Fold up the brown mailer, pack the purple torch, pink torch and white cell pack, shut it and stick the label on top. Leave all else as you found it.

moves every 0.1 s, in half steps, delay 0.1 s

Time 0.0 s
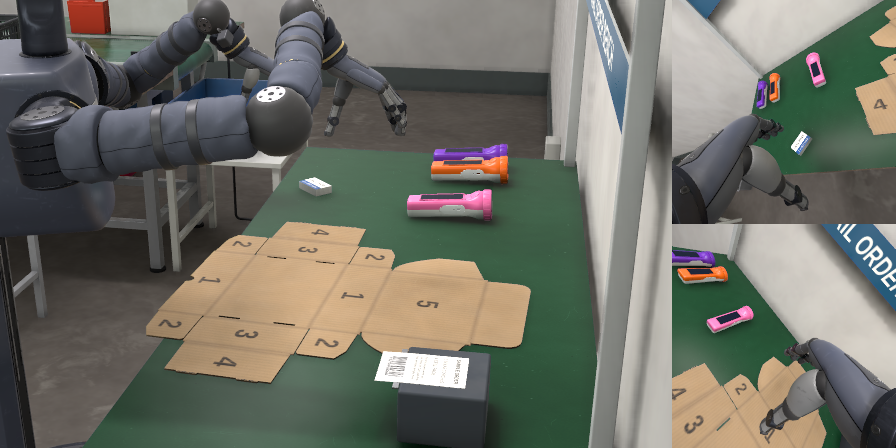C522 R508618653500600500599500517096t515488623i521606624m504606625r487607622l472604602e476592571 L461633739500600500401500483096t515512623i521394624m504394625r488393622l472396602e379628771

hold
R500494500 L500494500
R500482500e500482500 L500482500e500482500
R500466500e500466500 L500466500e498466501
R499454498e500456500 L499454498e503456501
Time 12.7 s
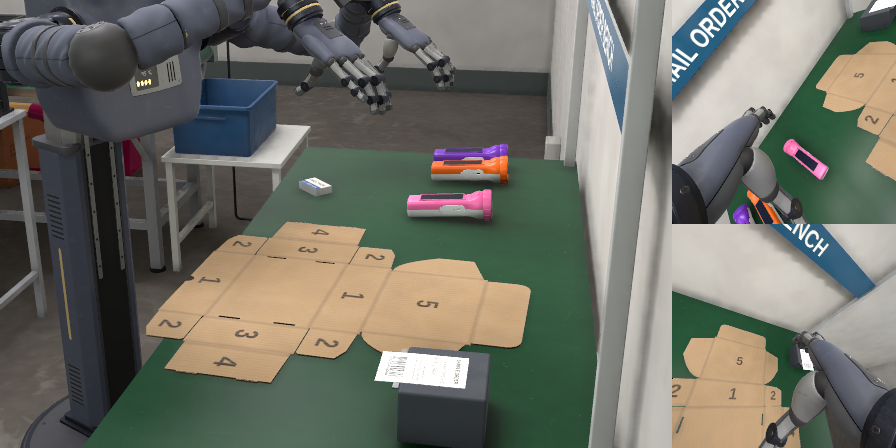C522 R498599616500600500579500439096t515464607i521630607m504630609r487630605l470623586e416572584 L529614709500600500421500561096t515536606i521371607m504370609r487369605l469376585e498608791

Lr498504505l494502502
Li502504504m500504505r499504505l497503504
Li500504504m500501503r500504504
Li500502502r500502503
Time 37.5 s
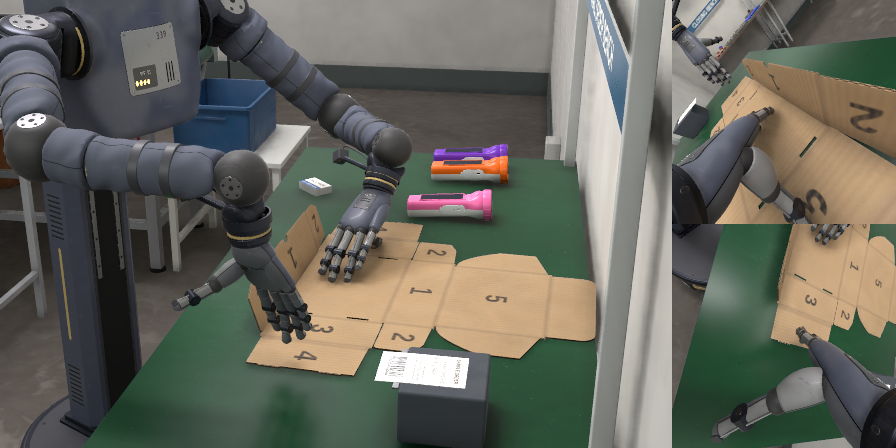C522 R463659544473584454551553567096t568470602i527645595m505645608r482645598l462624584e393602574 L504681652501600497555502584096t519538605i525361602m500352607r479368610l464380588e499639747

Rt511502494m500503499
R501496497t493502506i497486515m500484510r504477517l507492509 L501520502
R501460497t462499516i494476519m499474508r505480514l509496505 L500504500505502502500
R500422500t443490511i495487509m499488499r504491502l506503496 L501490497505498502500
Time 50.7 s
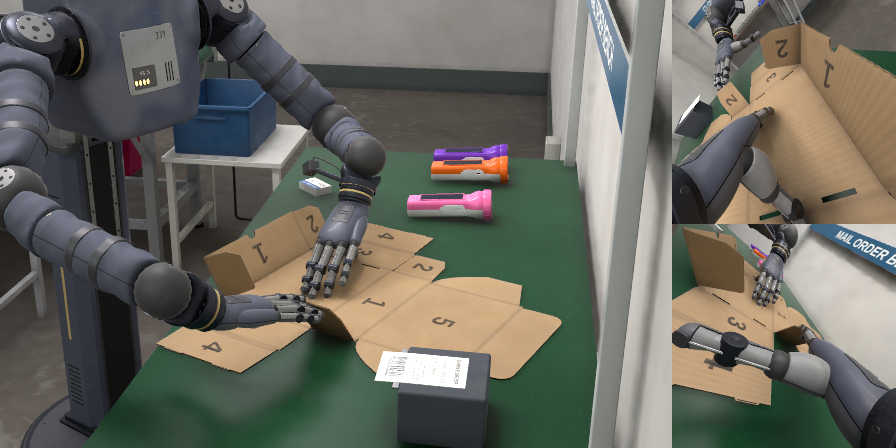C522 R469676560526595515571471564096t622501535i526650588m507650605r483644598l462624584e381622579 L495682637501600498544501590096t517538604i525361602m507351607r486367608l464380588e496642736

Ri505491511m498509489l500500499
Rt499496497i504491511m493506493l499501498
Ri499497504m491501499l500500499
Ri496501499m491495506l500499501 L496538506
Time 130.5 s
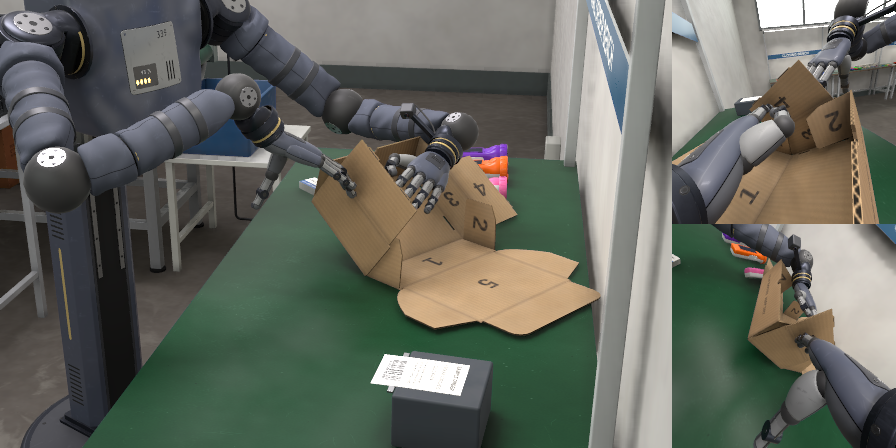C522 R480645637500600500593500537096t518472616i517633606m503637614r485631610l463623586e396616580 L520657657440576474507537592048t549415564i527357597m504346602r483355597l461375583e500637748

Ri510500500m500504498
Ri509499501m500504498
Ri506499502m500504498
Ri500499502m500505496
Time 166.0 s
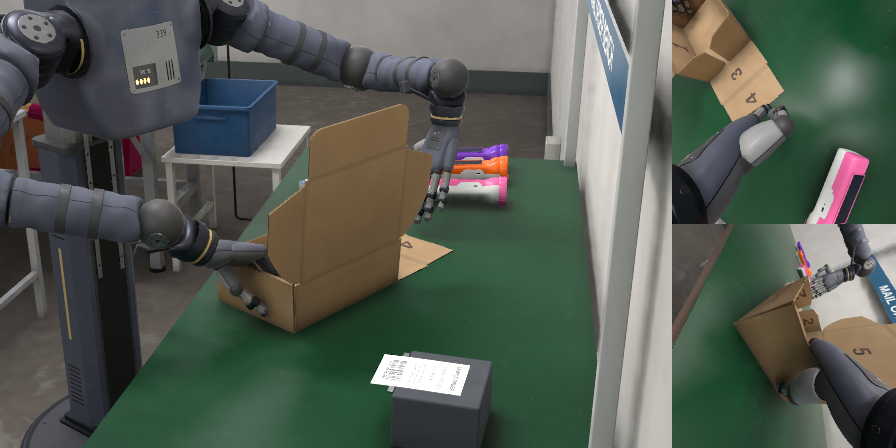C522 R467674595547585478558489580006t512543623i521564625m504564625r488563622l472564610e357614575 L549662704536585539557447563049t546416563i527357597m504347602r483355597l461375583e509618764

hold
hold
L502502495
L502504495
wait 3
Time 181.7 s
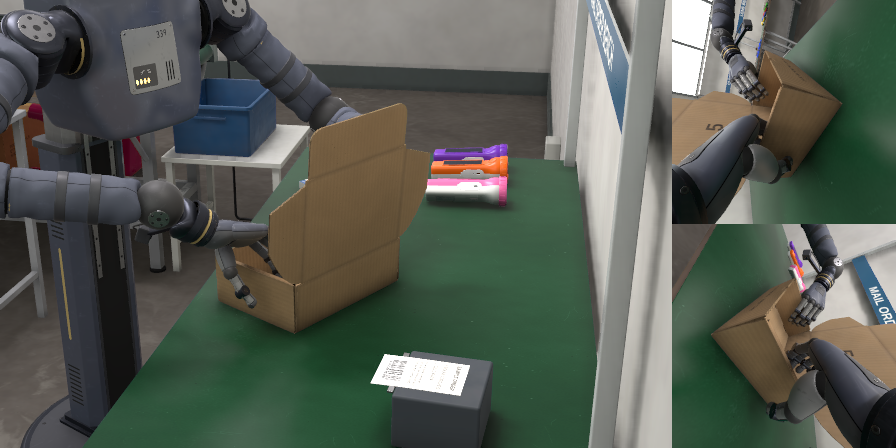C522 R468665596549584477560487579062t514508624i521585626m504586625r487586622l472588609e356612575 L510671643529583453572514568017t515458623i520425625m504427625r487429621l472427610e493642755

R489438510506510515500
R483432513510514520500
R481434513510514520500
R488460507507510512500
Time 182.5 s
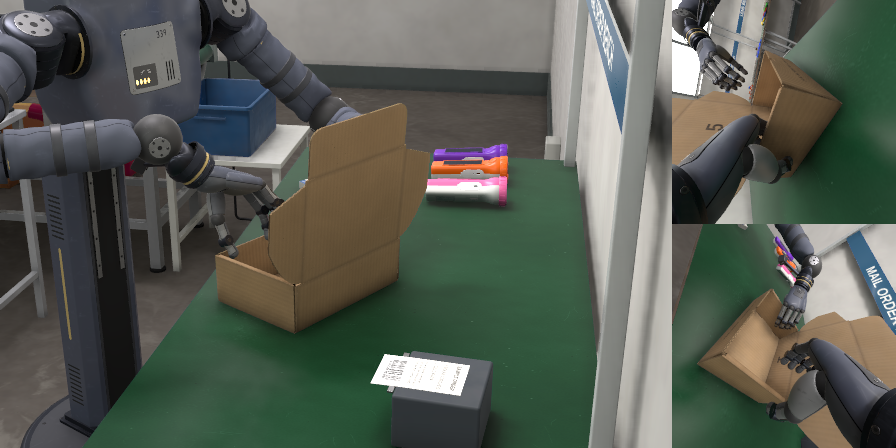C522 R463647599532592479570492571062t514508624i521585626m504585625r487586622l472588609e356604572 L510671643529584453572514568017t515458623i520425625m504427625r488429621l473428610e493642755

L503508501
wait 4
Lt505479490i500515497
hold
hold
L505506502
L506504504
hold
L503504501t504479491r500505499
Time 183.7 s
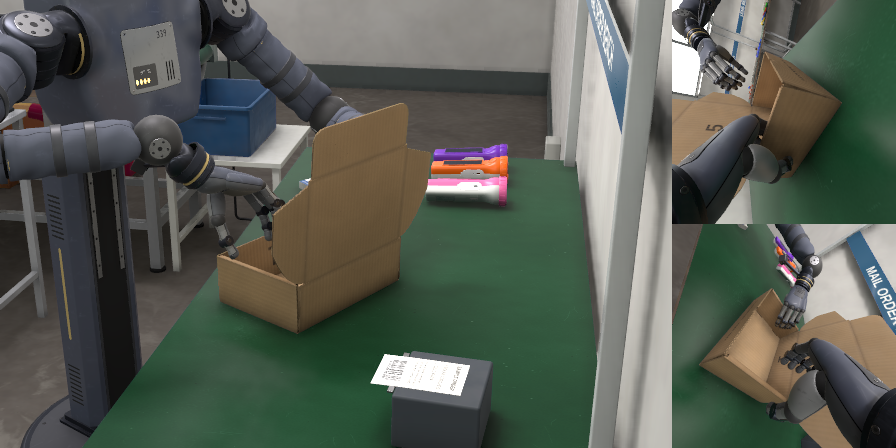C522 R463648599532592479570492571062t514508624i521585626m504585625r487586622l472588609e356604572 L511671644529584453572514568017t515458623i521425625m504427625r488430621l473428610e494642755

hold
hold
hold
hold
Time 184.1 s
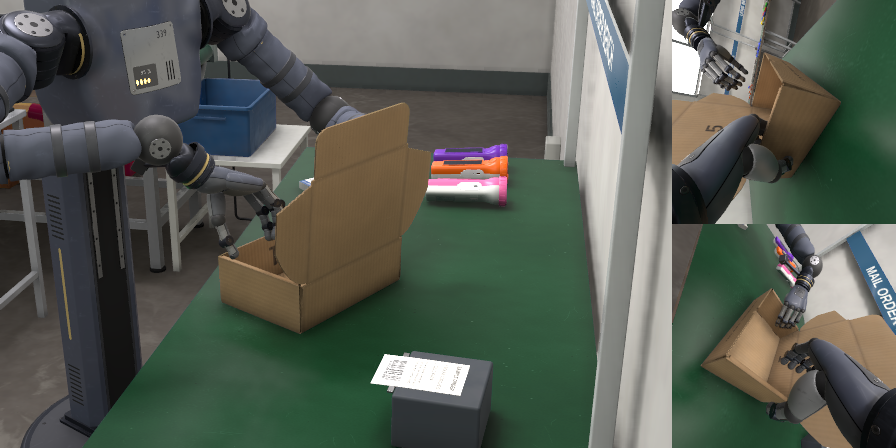C522 R463648599532592479570492571062t514508624i521585626m504585625r487586622l472588609e356604572 L511671644529584453572513568017t515458623i521425625m504427625r487430621l473428610e494642755

hold
L499504498495500504500t502489496i500508499m500504499r500502499
L499506496492500507500t500500499i500501500m500501500r500501500
L496506495491500510500t500501500i500498500m500498500r500498500l500498500
L494506496489500510500t501502500i500497500m500497500r500497500l500497500
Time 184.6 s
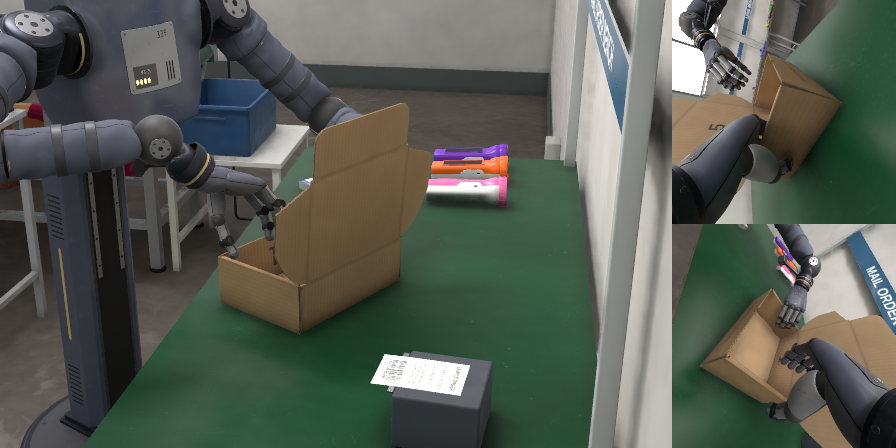C522 R463648599532592479570492571062t514508624i521585626m504585625r487586622l472588609e356604572 L511671643526583450571518568019t515460623i521424625m504426625r487429621l473428610e493643756

L494506496487500511500t501503500i500496500m500496500r500496500l500495500
L495506493487500511500t501513501i500492500m500492500r500493500l500493500
L495506493487500511500t501526500i500487500m500487500r501490500l500490500
L495504493487500511500t501528500i500488500m500487500r500491500l500494500
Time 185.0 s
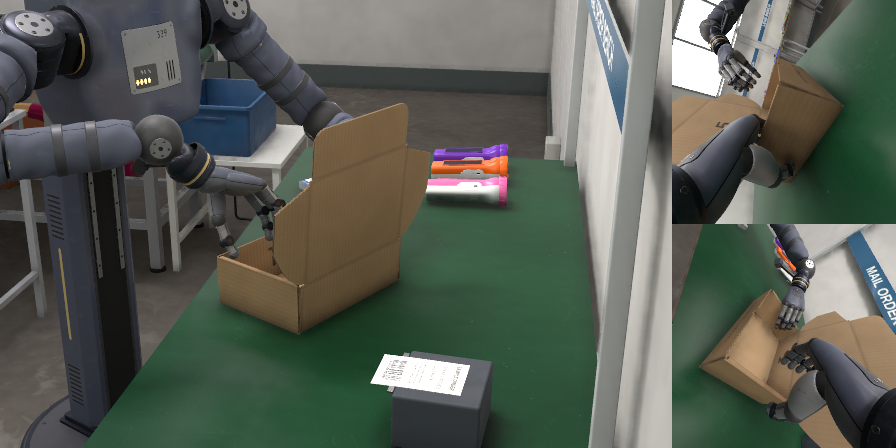C522 R463648599532592479570492571062t514508624i521585626m504585625r487586622l472588609e356604572 L509672642519580443569530565037t515469624i521416625m504419625r487423621l473421610e490645756

L496506495492500507500t500515500i501492500m500494500r500497500l500499499
L496510495t500503500m500502500r500502500
L496510495t500497500m500506500
L496510495500500500500i500503500m500506500
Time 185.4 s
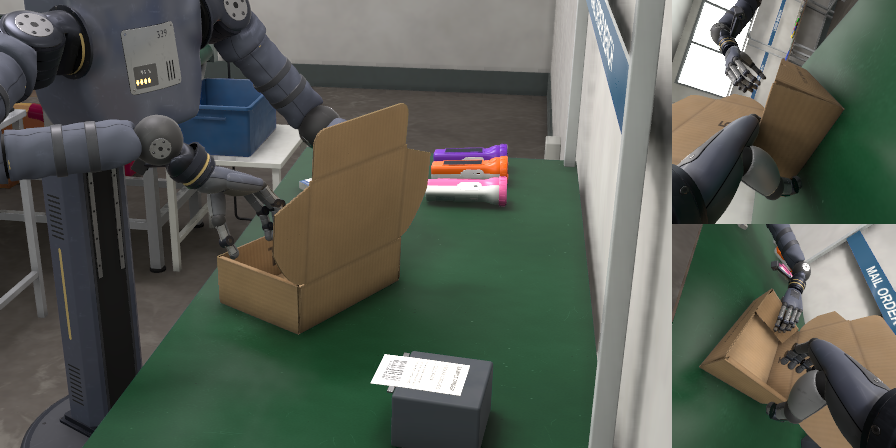C522 R463648599532592479570492571062t514508624i521585626m504585625r487586622l472588609e356604572 L508673641516578439568537564065t515489624i521405625m504411625r487418621l473418609e488647755

L496512495i500507500r500502500
L496514495i500509500m500504500
L493516494i500508500
L493518494i500506500r500499500
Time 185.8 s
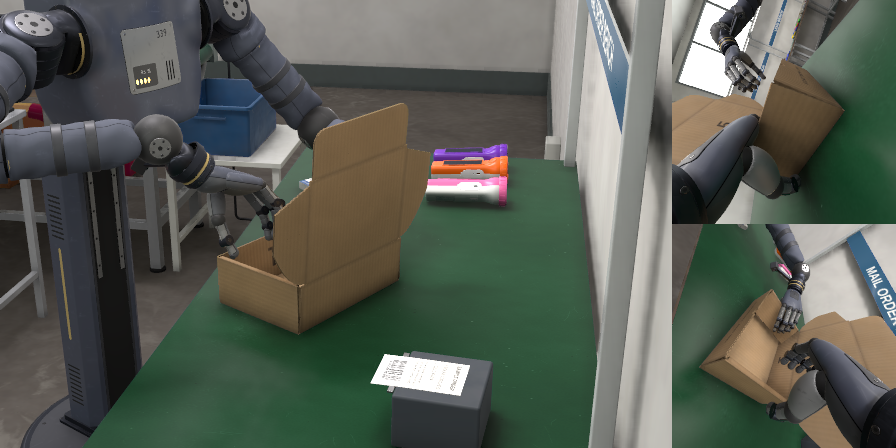C522 R463647599532592479570492571062t514508624i521585626m504585625r487586622l472588609e356604572 L508674640515578439567537564058t515487624i521413625m504416625r487420621l473418609e487648755

L495520493i500505500r500499500
L493524492t500500501i500505500
L493526492m500501500
L493528494t501500501i499503500m500502500
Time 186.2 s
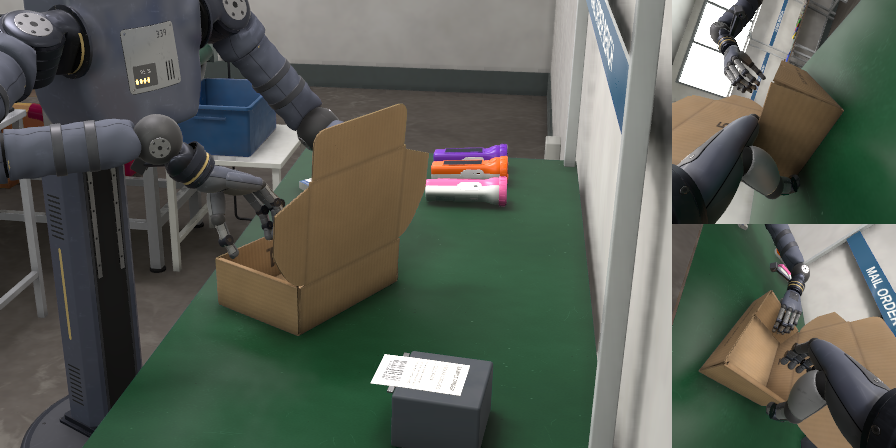C522 R463647600532592479570492571062t514508624i521585626m504585625r487586622l472588609e356604572 L507674639515578439567538564054t514487624i521417625m504418625r487419621l473418609e487648754

Lt502500500
hold
L496528495t504500500
hold
Li500501501
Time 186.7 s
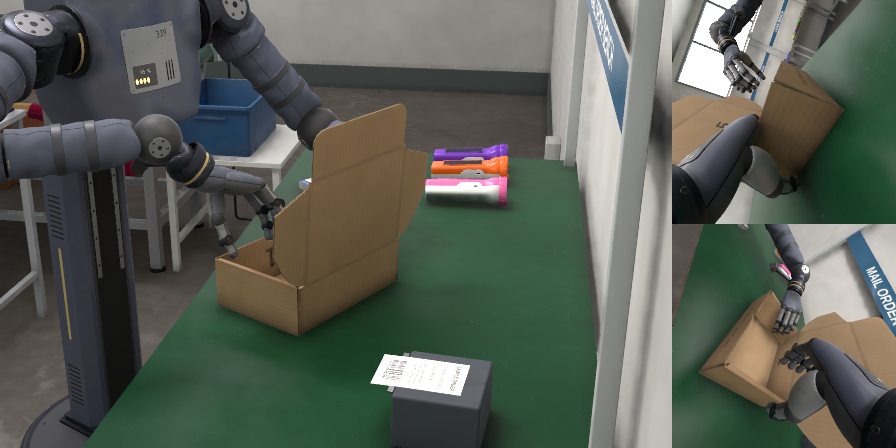C522 R463647600532592478570492571062t514508624i521585626m504585625r487586622l472588609e356604572 L507674639514578439567538564052t513486624i520418625m504419625r487419621l473418609e487648753

Lt505500501
Lt503496500i501501500m500504500r500504500l500506500
L499528498504498492500t502495500i501499499m500505500r500505500
L503528501507498489500t502495500m500505500r500505500l500506500
L503528503508498488500t500496500i500499500m501500500r500505500l500506500
L506526504508500488500t500496500m500499500r500505500l500506500
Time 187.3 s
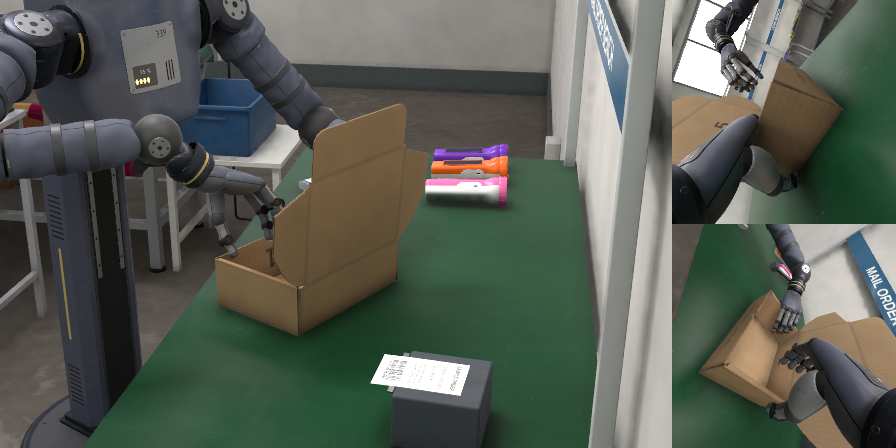C522 R463647600532592478570492571062t514508624i521585626m504585625r487586622l472588609e356604572 L507674639516579441568534565047t515482624i521418625m504423625r487423621l473424609e488647754

L506526504508500486500t500496500r500505500l500506500
R504502499 L507526506506498487500t500496500r500499500l500505500
L507526508505498490500t500496500r500499500l500505500
L507526506505500490500t500496500l500500501
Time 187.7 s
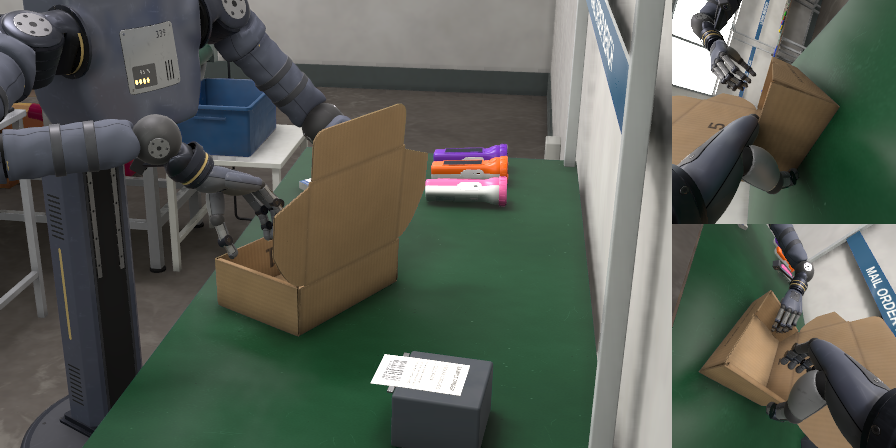C522 R463647599532592479570492571062t514508624i521585626m504585625r487586622l472588609e356604572 L508674641521582446569526567043t515478625i521417625m504421626r487426622l472430609e490646754

R504502500 L509526507505500490500t500496500
L509526507505500490500t500496500l501500500
L507526508504500492500t500496500
L507524508504500492500t500496500
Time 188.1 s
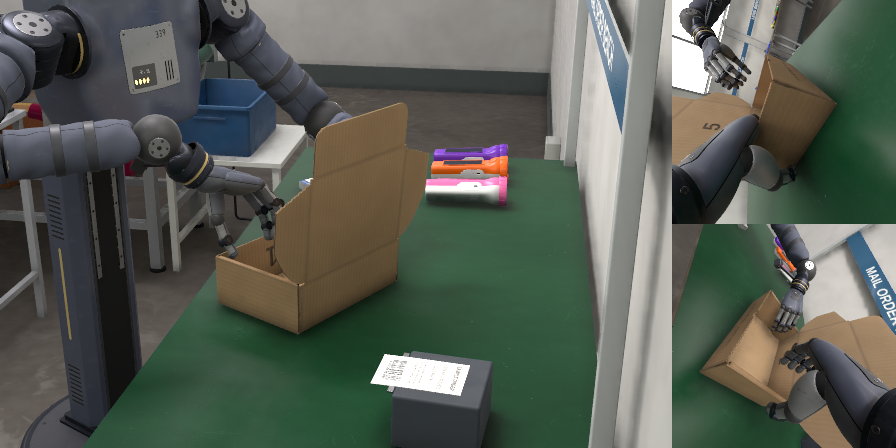C522 R463647600532592479570492571062t514508624i521585626m504585625r487586622l472588609e356604572 L509674642524583450570521568039t515473625i521417625m504421626r487425622l472430610e491645754

L509522507503500490500t500496500
L508522505503502490500t500497500
R504500499 L507520506t500497500
L507518508502500493500t500496500
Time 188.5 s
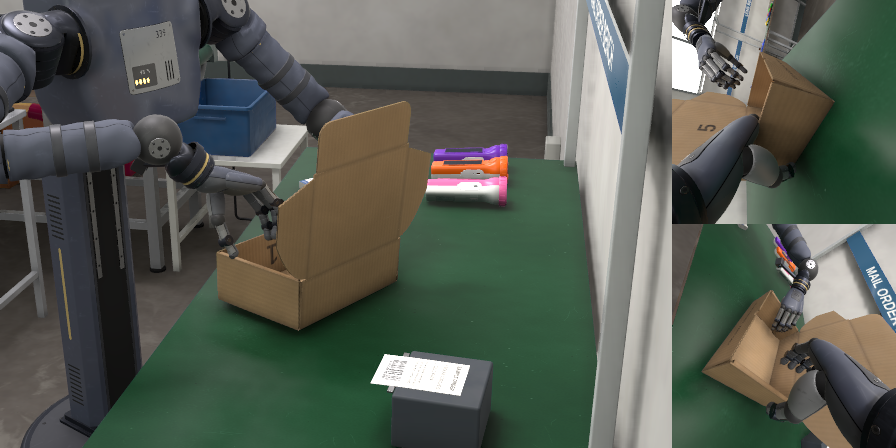C522 R463647600532592479570492571062t514508624i521585626m504585625r487586622l472588609e356604572 L509674642526584453571516568034t515468625i521417625m504420626r487424622l473429609e493644754

L507518506502500493500
R502502499 Lt500497500
Lt500496500i500501500
Li500501500
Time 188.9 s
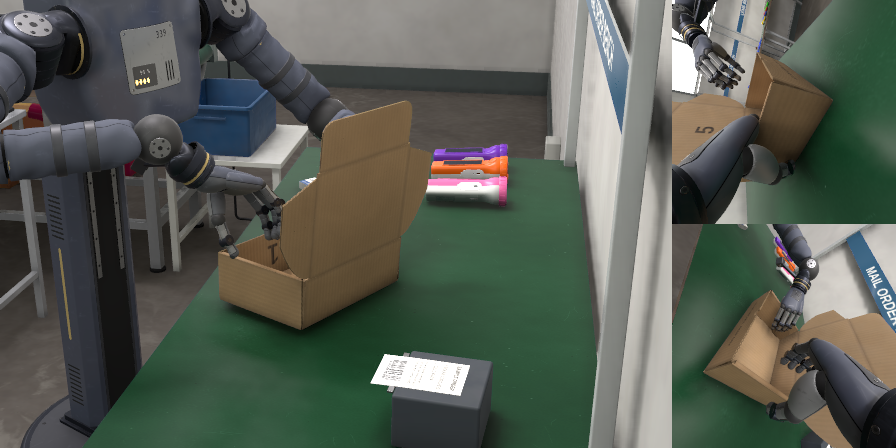C522 R463647599532592479570492571062t514508624i521585626m504585625r487586622l472588609e356604572 L510674643528584454571514569031t516464625i521416625m504420626r487424622l473430609e493643754

Lt499496500i500501500
Lt499496500i500501500
Lt500496500i500501500
Lt500496499i500503500m500503500l500493500
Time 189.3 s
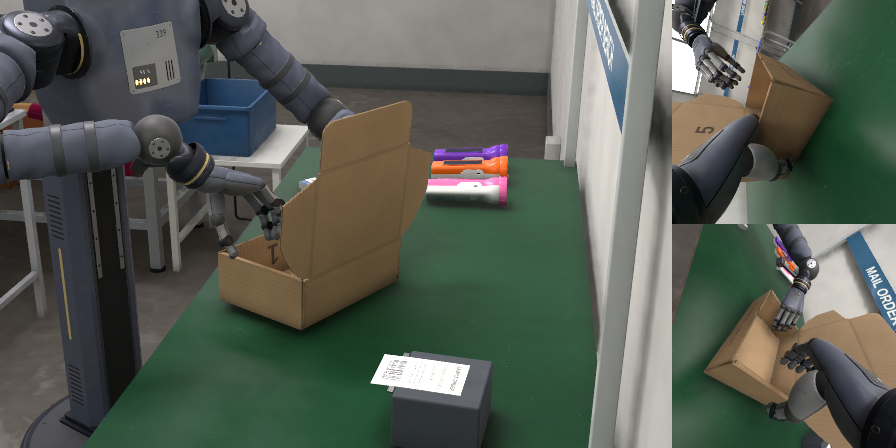C522 R463647599532592479570492571062t514508624i521585626m504585625r487586622l472588609e356604572 L510674643528584454571514569027t515460625i521416625m504420626r487424622l473430609e493643754

L505520502t501489495i500508500m500505499r500502500
L505524502502498495500t502482492i500512499m500507498r500503499
L503528501504496492500t502485493i500510499l500499500
L503532501504496492500t501486495i500509499
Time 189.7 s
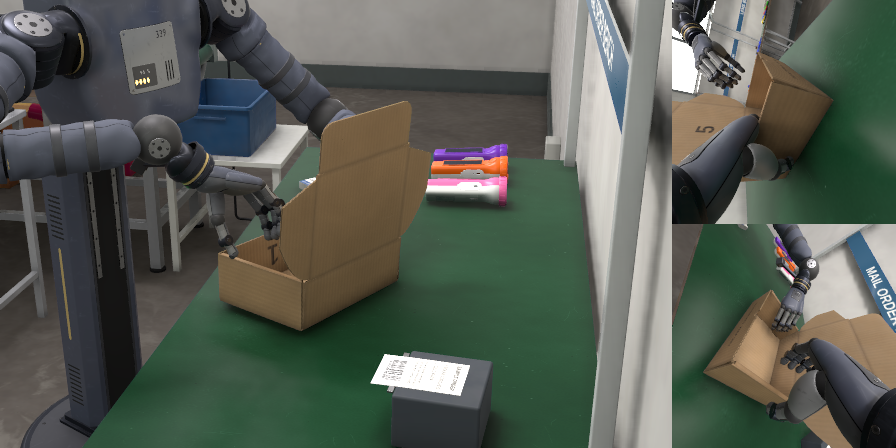C522 R463647599532592479570492571062t514508624i521585626m504585625r487586622l472588609e356604572 L510674643528585455571514569024t515459624i521418626m504421625r487425622l473423609e493643754

L503536501504496492500t501487495i499507499m501505499r500502500
L504540499504494492500t502488495r500501500
L504544499505494492500t502488496
Lt502489496
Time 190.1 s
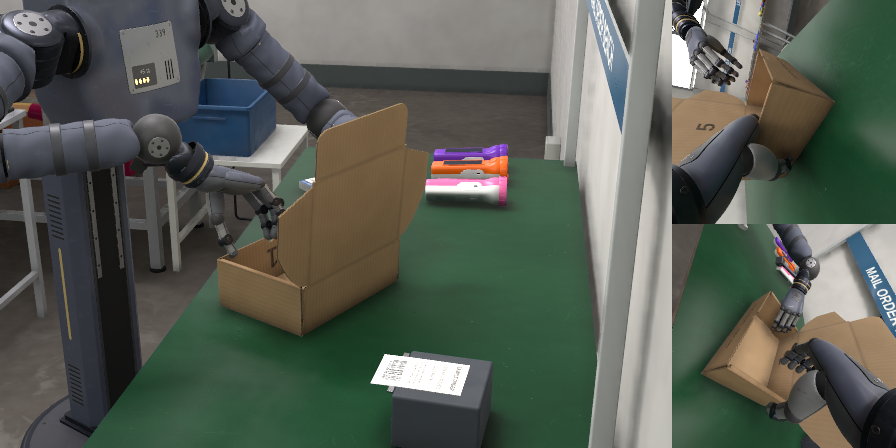C522 R463647600532592478570492571062t514508624i521585626m504585625r487586622l472588609e356604572 L510674642531585457568511572024t515459624i521418625m504421625r487424621l472424609e493644753

Li500507500
hold
L504544500503498490500
Li500506500l500499500
hold
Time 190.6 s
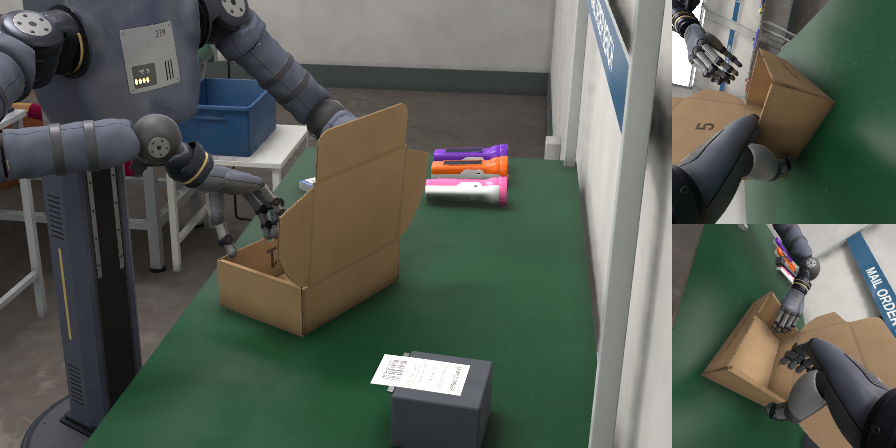C522 R463647600532592478570492571062t514508624i521585626m504585625r487586622l472588609e356604572 L510674642531585458568511573024t514459624i521418625m504421625r487424621l472423610e493644753

L504542500t502486495i500508500
L504530500502498493500t503477490i499514499m500509499r501503500
L505514502499498496500t505470485i499518498m500511498r501504499l500501500
L505500502495498498500
L505488502494498496500
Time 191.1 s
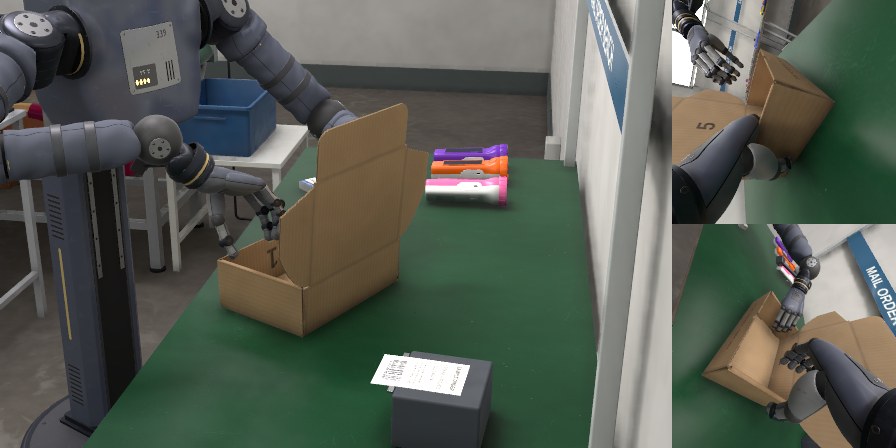C522 R463648599532592479570492571062t514508624i521585626m504585625r487586622l472588609e356604572 L510674643530585457568513572021t515457624i521420626m504422625r488425621l472423610e493644754

L503486501494498496500t504471485
Lt504473487i500514498m500509498r500503500
R500500500 Lt504471484i500516497
hold
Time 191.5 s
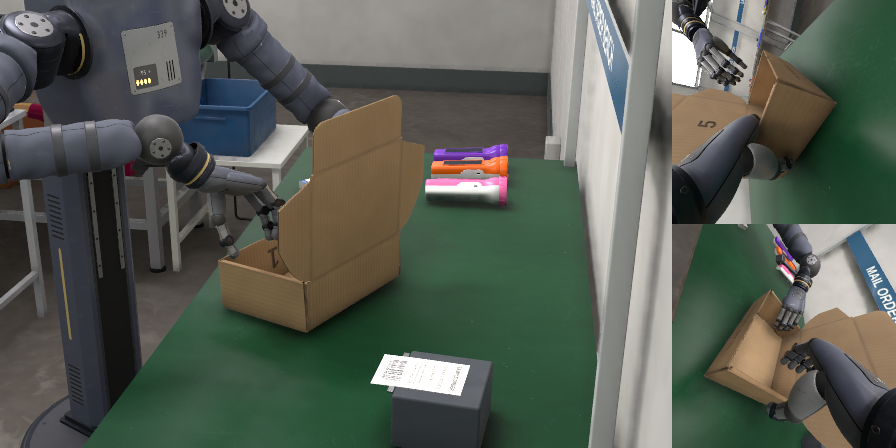C522 R463647599532592479570492571062t514508624i521585626m504585625r487586622l472588609e356604572 L510672643531584456567513573020t514457624i521420626m504423625r488425621l472424610e492644755

L501498502r500504500
Lm500509498
L500500500
L499500498
hold
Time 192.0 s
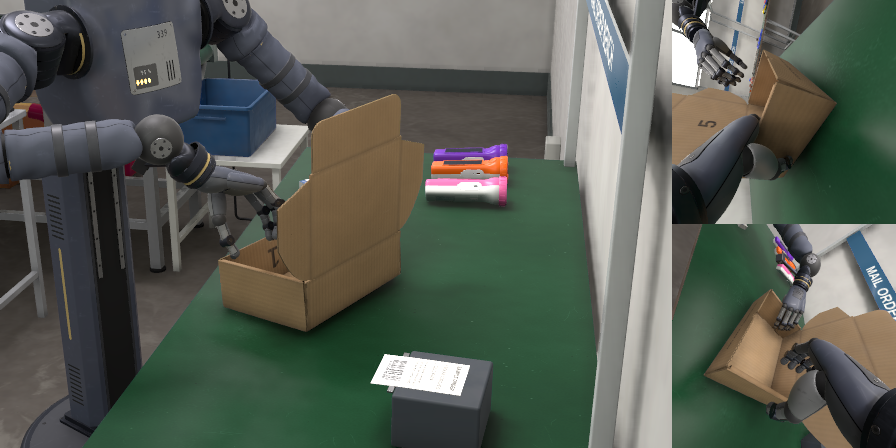C522 R463647599532592479570492571062t514508624i521585626m504585625r487586622l472588609e356604572 L510672643532584456567513573020t514457624i521421625m504423625r488425622l472424610e492643755

hold
hold
R498500501
L499498503
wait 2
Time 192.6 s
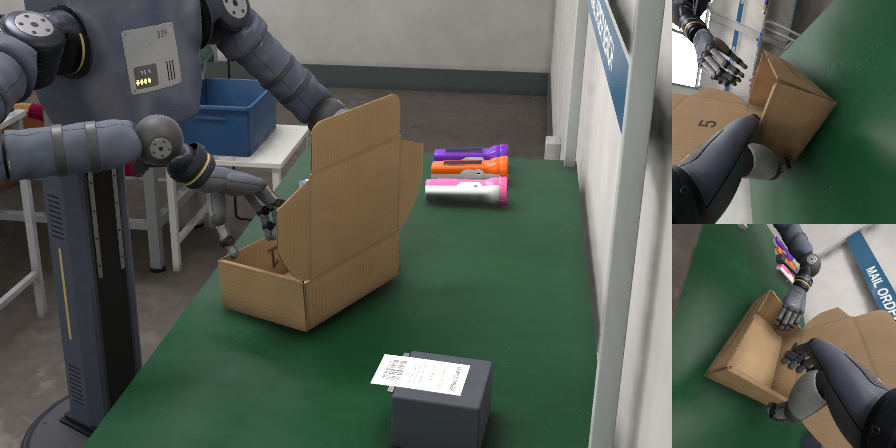C522 R463648599532592479570492571062t514508624i521585626m504585625r487586622l472588609e356604572 L510672643532584456567513573020t514457624i521421625m504423625r488425622l472424610e492643755

hold
L501496504
L502494506
hold
hold
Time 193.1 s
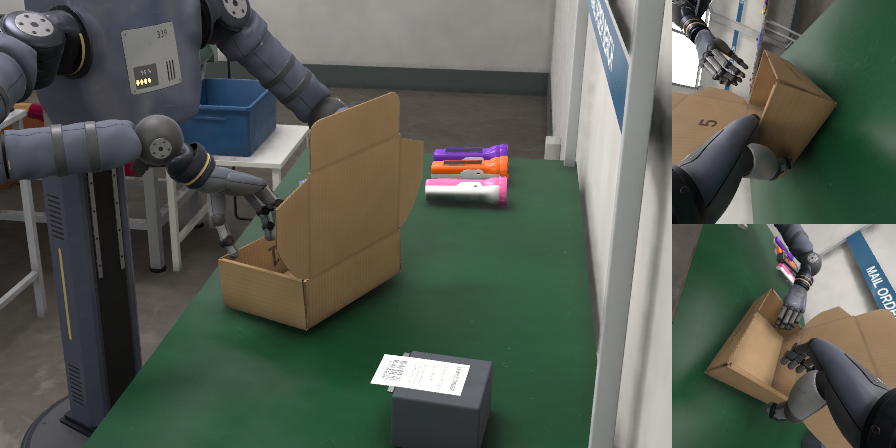C522 R463648599532592479570492571062t514508624i521585626m504585625r487586622l472588609e356604572 L511671644532584456567513573020t514457624i522421625m504423625r488425622l472424610e493643756

hold
hold
Lt505471485i499514498m501509498r500505499
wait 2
L499500498495500504500t502485494i499507499m500505499r500502500
L497502497490500508500t499500500i501500500m499500500r500499500
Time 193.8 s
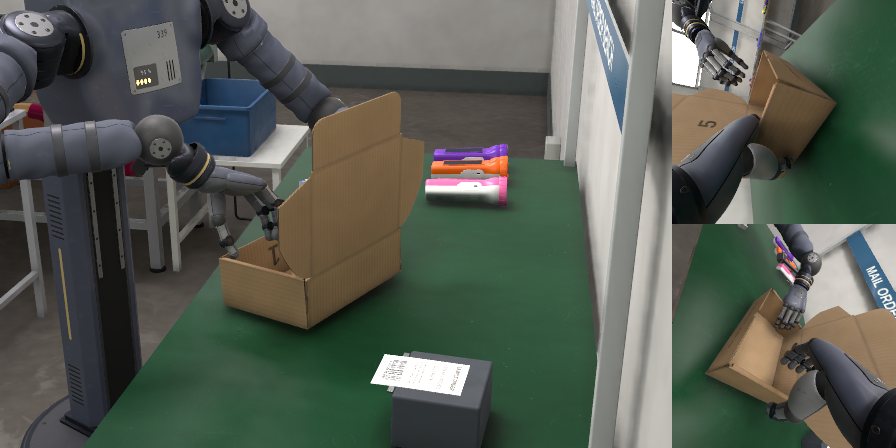C522 R463648599532592479570492571062t514508624i521585626m504585625r487586622l472588609e356604572 L511671643532584455567513573020t514457624i521421625m505423625r487426622l472424610e492643756

L496502495488500509500t500501500i500498500m500498500r500498500l500498500
L496502495488500509500t500502499i500497500m500497500r500497500l500497500
L496502495487500511500t500502499i500496500m500496500r500496500l500495500
L497502497487500511500t500510499i500492500m500493500r500493500l500492500
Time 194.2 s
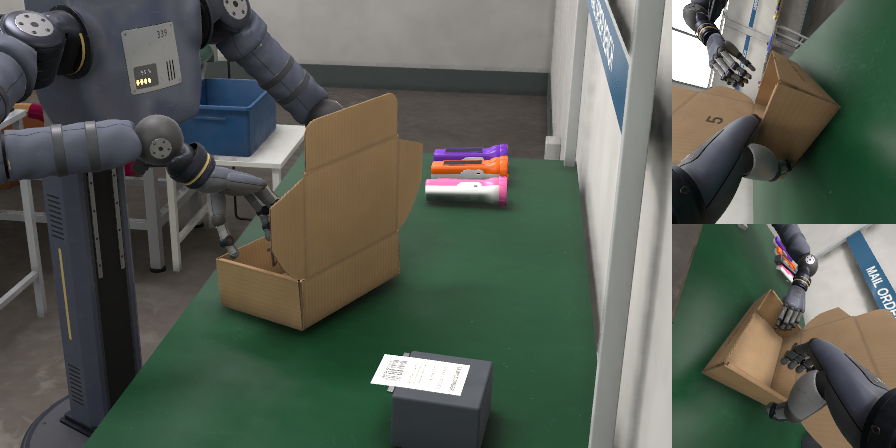C522 R463648599532592479570492571062t514508624i521585626m504585625r487586622l472588609e356604572 L510671642526582448566524571028t514463624i521418625m504420626r487422622l472421610e490645757

L497502497485500510500t501526499i500487500m500487500r500490500l501491500
L496504495485500510500t501529498i499487499m500487499r500491500l501495500
L496508495t501521499i499491499m500495500r500497500l500499500e494506500
Re501492497 L496510495t500504500m500504500r500503500l500503500
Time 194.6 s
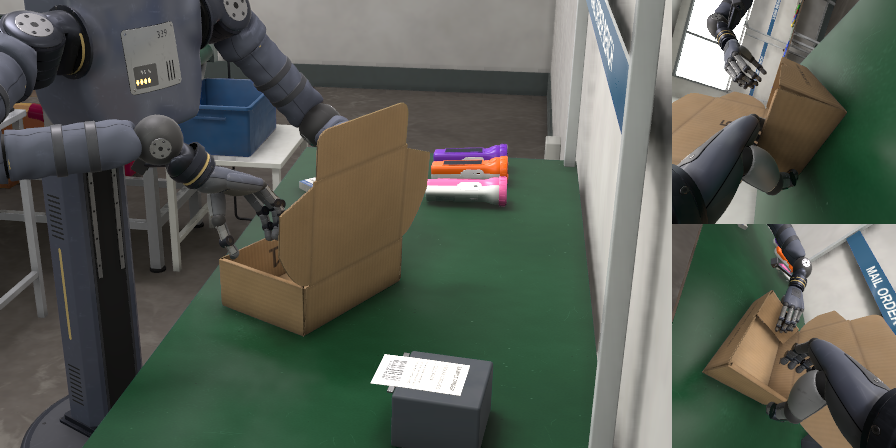C522 R463648599532592479570492571062t514508624i521585626m504585625r487586622l472588609e356604572 L509672641520578441564536568063t515484624i521405625m504408625r487412622l473412609e487647757

L497512497500500500500t500496501i500499500m500508500r500506500l500504500
L496512495i500504501m500508500r500506500
L496512495i500508501m500506500l500502499
L496514495i500510501
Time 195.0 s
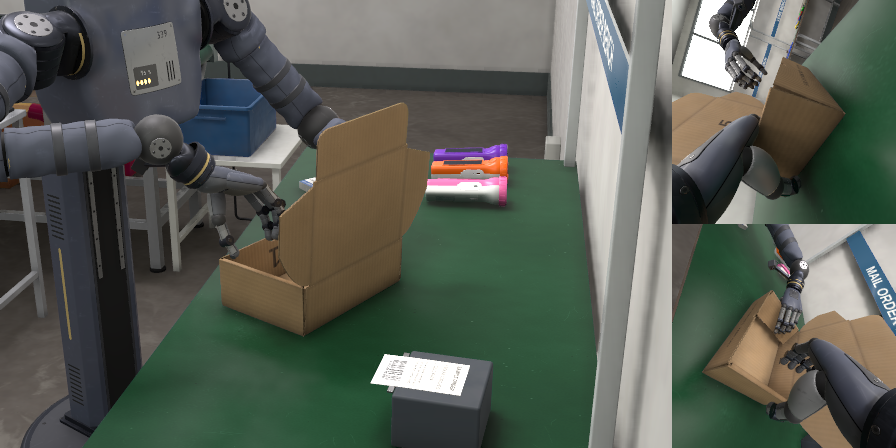C522 R463647599532592479570492571062t514508624i521585626m504585625r487586622l472588609e356603572 L508673640519577440563537568066t515488624i521402625m504412625r487417622l473416610e487648757

L496516495t500499500i500509500
L496518495i500507500
L496520495i500506500
L495522493
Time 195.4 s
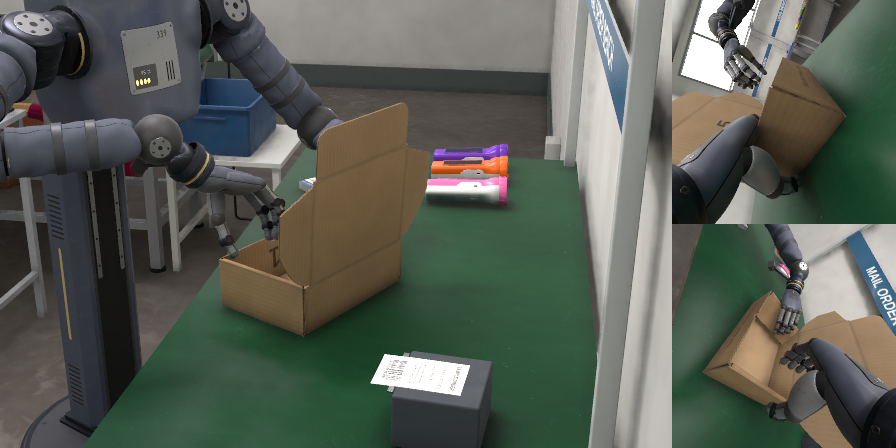C522 R463647600532592479570492571062t514508624i521585626m504585625r487586622l472588609e356603572 L507674639519578440563537568057t515487624i521413626m504416625r487419622l473417609e487648756

L493524492m500502500
L493526492m500504500
Lt502500501
Li500503500
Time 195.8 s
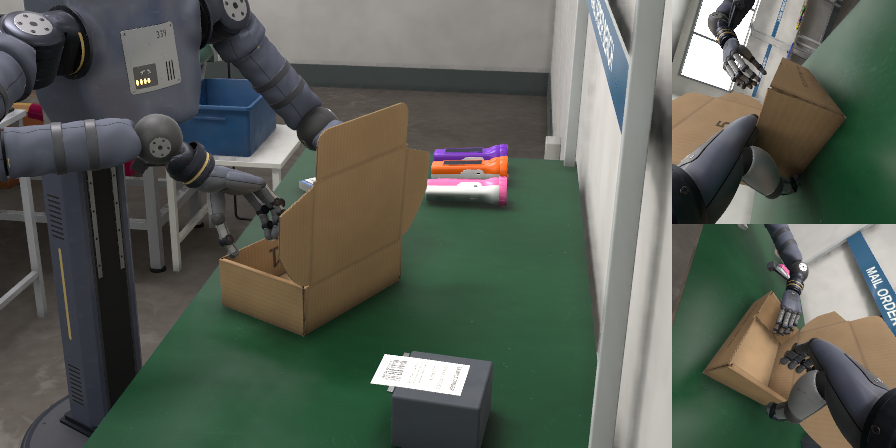C522 R463647600532592478570492571062t514508624i521585626m504585625r487586622l472588609e356603572 L507674638518578440563538568054t513487624i521417626m504418625r487419622l473417609e487648755

Lt503496501i500502500r500504500l500503500
Lt503492500i500503500
Lt503490499i500503499m500501499
Lt503493499
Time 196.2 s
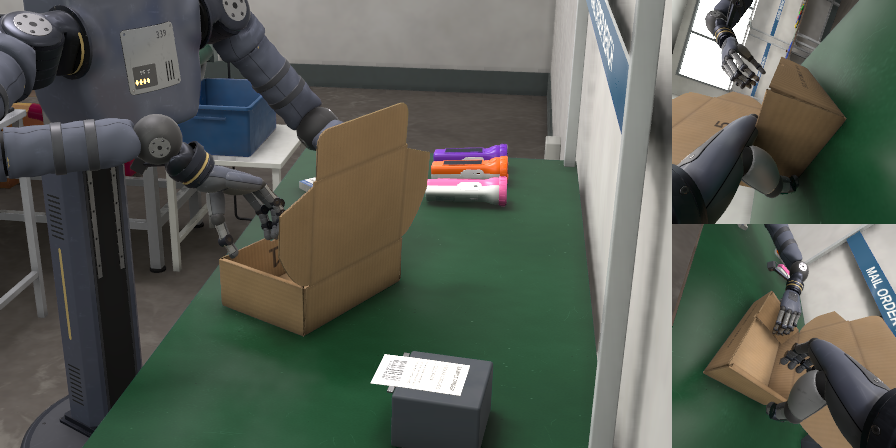C522 R463647600532592479570492571062t514508624i521585626m504585625r487586622l472588609e356603572 L506674638519578441563537569051t512486624i520418626m504420625r487422622l473420609e487648755

Lt503496500i501500500m500499500
Li500499500m500499500
L499522498500502496500t503489499i500503500m500501500
L501522502505502492500t504480497i500508500m500504500
